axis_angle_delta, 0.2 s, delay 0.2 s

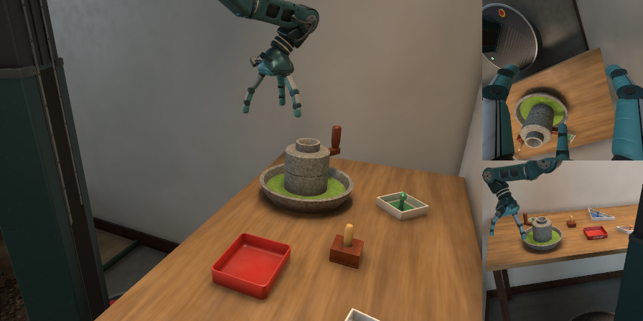R 457 173 179, 0 0 -100, 100 0 0, 148, tips 0 -84 153, 73 42 153, -73 42 153. Base. Camera 200 -771 399, 15 92 -37, 99 -17 -1

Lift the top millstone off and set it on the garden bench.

position: -0.1 0.0 0.1; rotation: -0.05 -1.00 0.01 0.1
base: 4.0 0.0 0.0
